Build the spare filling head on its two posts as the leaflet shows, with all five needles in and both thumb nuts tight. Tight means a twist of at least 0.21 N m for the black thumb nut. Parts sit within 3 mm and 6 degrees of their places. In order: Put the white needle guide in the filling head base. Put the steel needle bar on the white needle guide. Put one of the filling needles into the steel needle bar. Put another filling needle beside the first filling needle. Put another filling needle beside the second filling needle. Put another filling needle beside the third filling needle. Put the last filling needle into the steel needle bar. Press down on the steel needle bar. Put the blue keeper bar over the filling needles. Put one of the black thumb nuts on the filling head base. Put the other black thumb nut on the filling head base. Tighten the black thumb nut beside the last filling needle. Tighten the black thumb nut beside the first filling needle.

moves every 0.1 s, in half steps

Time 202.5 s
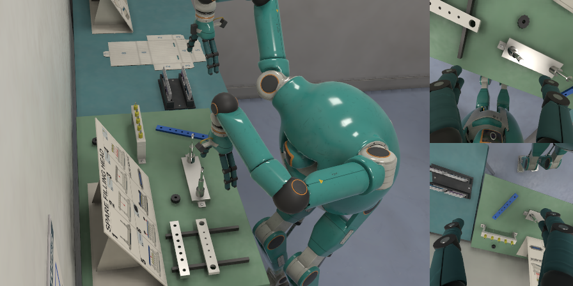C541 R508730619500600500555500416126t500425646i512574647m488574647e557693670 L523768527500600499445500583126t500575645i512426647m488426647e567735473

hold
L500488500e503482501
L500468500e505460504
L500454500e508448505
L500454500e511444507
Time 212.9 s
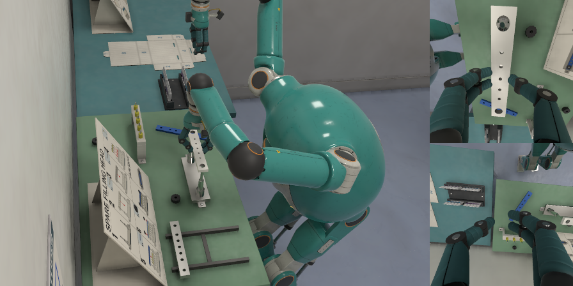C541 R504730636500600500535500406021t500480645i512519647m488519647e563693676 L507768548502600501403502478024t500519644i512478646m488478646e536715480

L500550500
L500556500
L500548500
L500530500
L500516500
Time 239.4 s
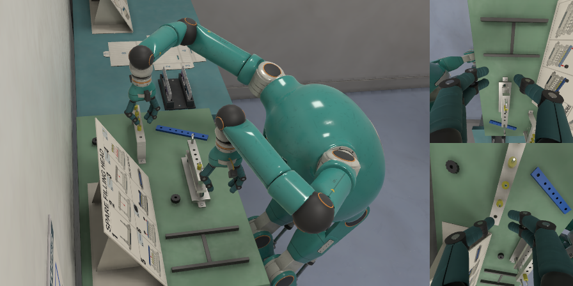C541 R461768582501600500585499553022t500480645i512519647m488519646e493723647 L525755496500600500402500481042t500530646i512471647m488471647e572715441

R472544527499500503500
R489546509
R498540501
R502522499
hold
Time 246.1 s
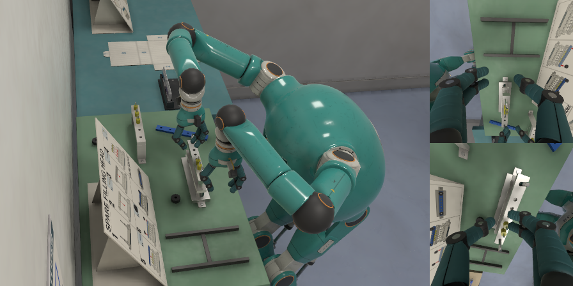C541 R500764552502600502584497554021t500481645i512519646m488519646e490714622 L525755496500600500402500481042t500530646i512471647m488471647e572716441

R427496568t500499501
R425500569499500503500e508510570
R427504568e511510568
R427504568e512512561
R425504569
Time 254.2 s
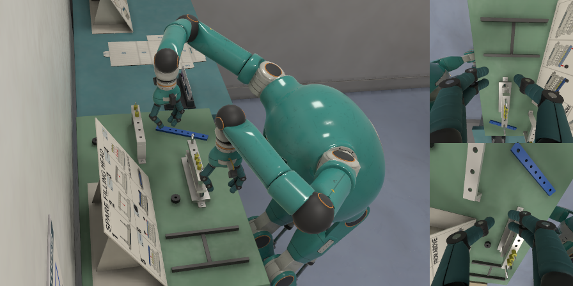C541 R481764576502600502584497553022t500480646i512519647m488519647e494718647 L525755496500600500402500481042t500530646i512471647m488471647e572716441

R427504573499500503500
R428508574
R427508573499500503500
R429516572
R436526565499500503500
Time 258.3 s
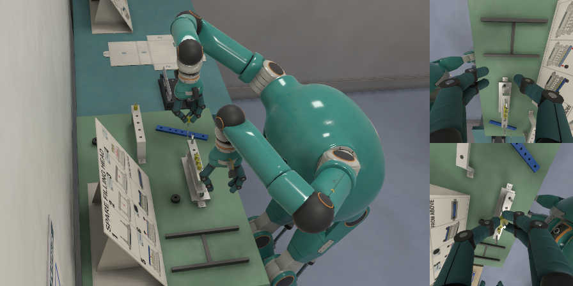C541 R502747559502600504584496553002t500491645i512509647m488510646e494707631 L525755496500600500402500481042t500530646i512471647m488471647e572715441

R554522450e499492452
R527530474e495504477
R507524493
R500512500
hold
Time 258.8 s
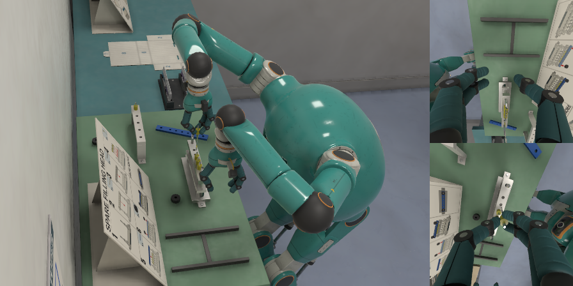C541 R507752554503600504585495553002t500491645i512509647m488510646e493707624 L525755496500600500402500481042t500530646i512471647m488471647e572715441

hold
R499514498503500501500
R499532498504500502500
R500550500504500502500
R500556500
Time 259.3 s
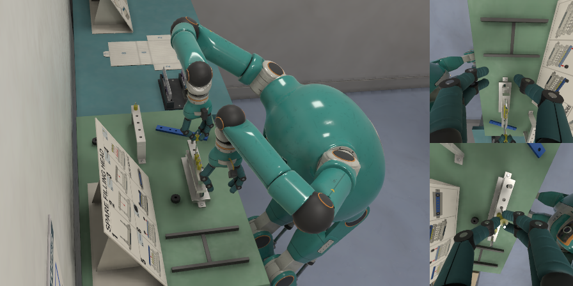C541 R507760554502600506585495553002t500491645i512509647m488510646e492709623 L525755496500600500402500481042t500530646i512471647m488471647e572715441

R500552500
R500544500
R500538500
R501534502
R501532502
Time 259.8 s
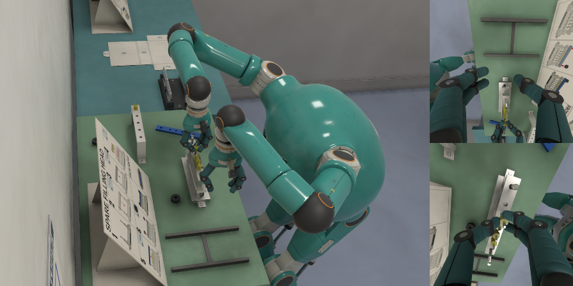C541 R507771554502600506585495553002t500491645i512509647m488510646e490715623 L525755496500600500402500481042t500530646i512471647m488471647e572715441

R500532500
R500522500
hold
hold
Ri500493497
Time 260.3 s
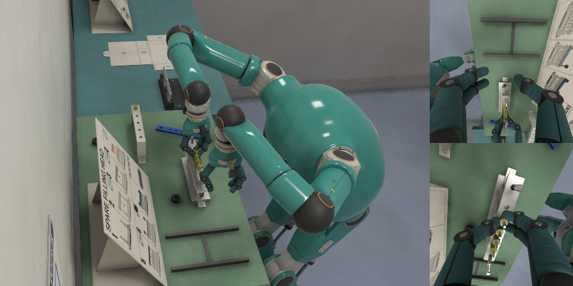C541 R506775554502600506585495553002t500491645i512509647m488510646e489717623 L525755496500600500402500481042t500530646i512471647m488471647e572715441

R500500500500498500500t500504498i500497498m500498499
Rt500496499i500504499m500504500
R502496499500500500500t500490500i500509500m500508501
R502478499t500489501i500510501m500509501e506486501
R497458502i500509501e510476505
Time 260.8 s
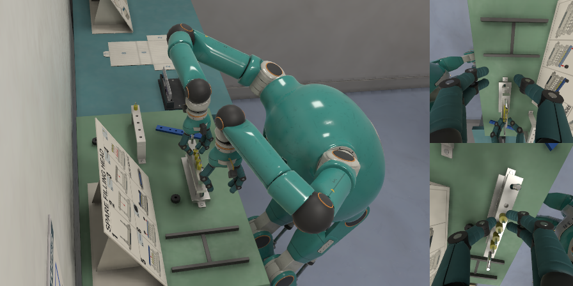C541 R507771554502600506584495554019t500481645i512517647m488517647e489716623 L525755496500600500402500481042t500530646i512471647m488471647e572716441

R479450523t500497500i500504500m500503500
R457454545498500501500i500501500
R438470564i500499500
R428488574498500501500
R426498578
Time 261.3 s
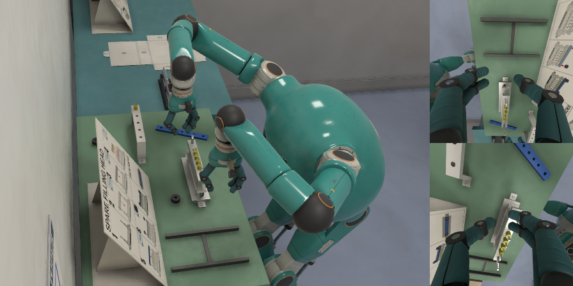C541 R493763568501600504584497554022t500480645i512519647m488519646e492715638 L525755496500600500402500481042t500530646i512471647m488471647e572716441

R426502578498500501500
R428504577e521516569
R429504579498500501500e524512563
R426504578e523510554
R426504578499500503500
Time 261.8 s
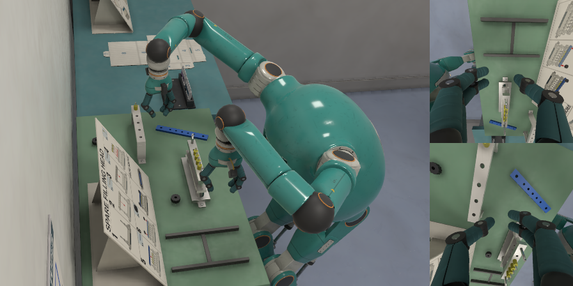C541 R473764590501600502584498554022t500480645i512519647m488519646e498719656 L525755496500600500402500481042t500530646i512471647m488471647e572716441

R426506578
R428508577498500501500
R428514574
R433524571
R453536550499500503500
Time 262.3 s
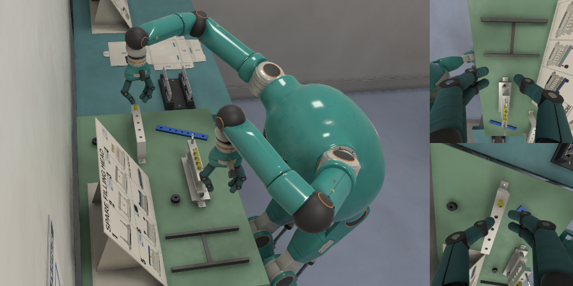C541 R455769610501600500584499554022t500480645i512519647m488519646e502723664 L525755496500600500402500481042t500530646i512471647m488471647e572715441

R476544526
R492544510
R498538501
R500522500
R500508500
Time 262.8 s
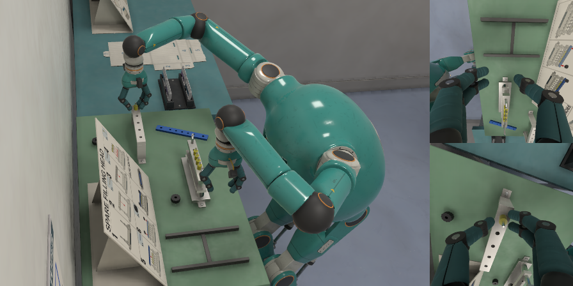C541 R453777612500600500584500554022t500480645i512519647m488519646e503726666 L525755496500600500402500481042t500530646i512471647m488471647e572715441

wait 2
Rt500503500i500495500m500496500
Rt500504500
Ri500494500m500496500
Rt500504500i500494499m500495500
Rt500504500i500494499m500495500
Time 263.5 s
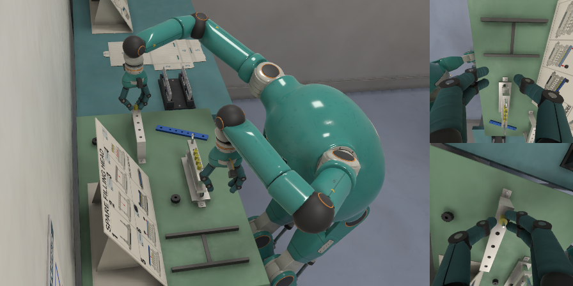C541 R453778612500600500584500554013t500484645i512513647m488515646e503726666 L525755496500600500402500481042t500530646i512471647m488471647e572715441

Rt500504500i500495500
Rt500504500i500496500m500495500
Rt500504500i500496500m500495500
Rt500501500i500499500m500499500
Rt500503498i500497498m500498498
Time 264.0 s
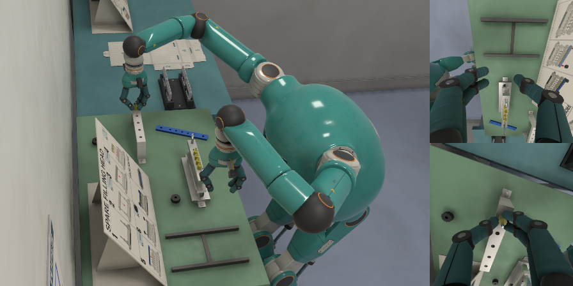C541 R453777612500600500584500554005t500488646i512509647m488510647e503726666 L525755496500600500402500481042t500530646i512471647m488471647e572715441

Rt500506497i500494497m500496497
Rt500508496m500494497
R500498500
R500486500i500494498
R500470500
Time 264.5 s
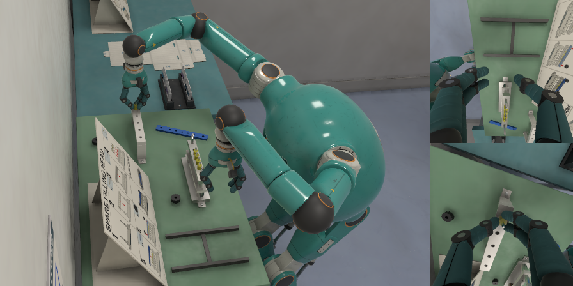C541 R453776612500600500584500554003t500489644i512508646m488509646e503726666 L525755496500600500402500481042t500530646i512471647m488471647e572715441

R500448500
R499430498e500476488
R502420496
R508418490
R529434471
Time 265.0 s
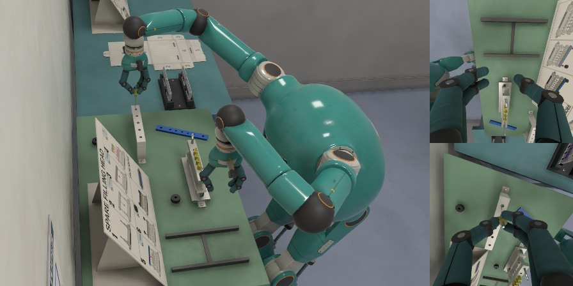C541 R454758611500600500584500554003t500489644i512508646m488509646e502721663 L525755496500600500402500481042t500530646i512471647m488471647e572715441

R552450447502500499500
R567468433502500496500
R571480428
R572486430e492480472
R574488429501500497500e492478467
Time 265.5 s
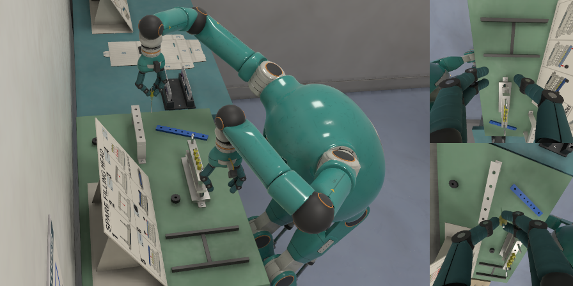C541 R470750594501600501584498554003t500489644i512508646m488509646e500716657 L525755496500600500402500481042t500530646i512471647m488471647e572716441

R574488429e488480461
R573490427501500497500e486480455
R571490428e488476449
R571490428501500497500
R574490429501500497500
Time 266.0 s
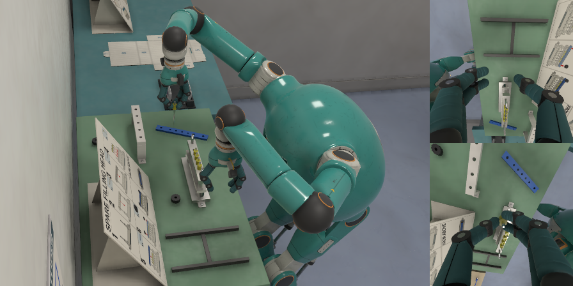C541 R490747574502600503584497554003t500489644i512508646m488509646e497710644 L525755496500600500402500481042t500530646i512471647m488471647e572715441

R572498430
R566508436501500497500
R555520445
R533526466
R513526487
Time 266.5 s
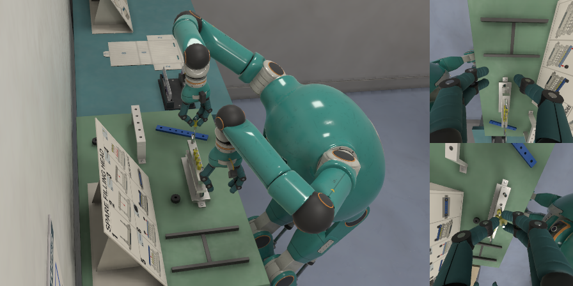C541 R505750559503600504584495554003t500489644i512508646m488509646e494707629 L525755495500600500402500481042t500530646i512471647m488471647e572715441

R502518499
hold
hold
hold
R501514502502500503500e503496501
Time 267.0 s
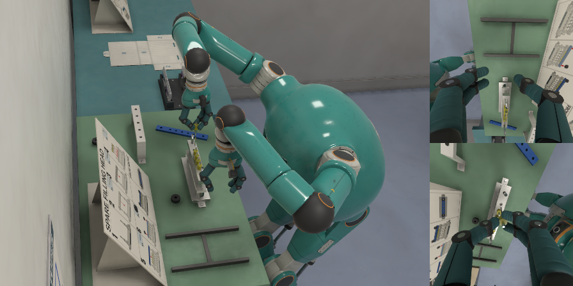C541 R505752559503600504584495553003t500489644i512508646m488509646e494708629 L525755496500600500402500481042t500530646i512471647m488471647e572715441

R502532503503500505500
R504548502
R500556500501500502500
R500554500
R500546500
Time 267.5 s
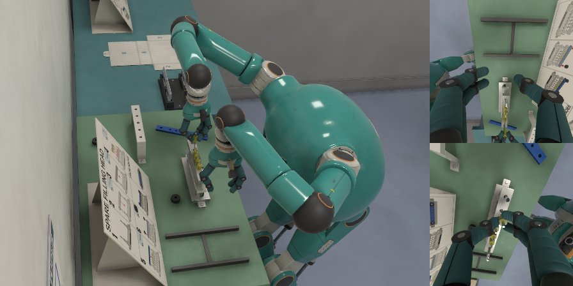C541 R506765559501600506585496553003t500489644i512508646m488509646e492711629 L525755496500600500402500481042t500530646i512471647m488471647e572716441

R500538500
R501536502
R500534500
R500534500
R500522500
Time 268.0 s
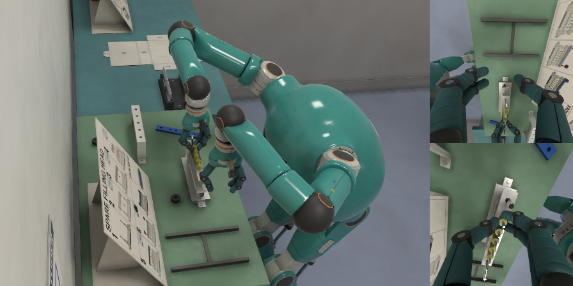C541 R506775559501600506585496553002t500489644i512508646m488509646e490716629 L525755496500600500402500481042t500530646i512471647m488471647e572716441

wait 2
Rt500503500i500498499m500499500
Rt500490505i500513504m500512504
Rt500463508i500539507m500531507
Rt500448504i500551504m500555503
R501504502t500452499i500557499m500547501
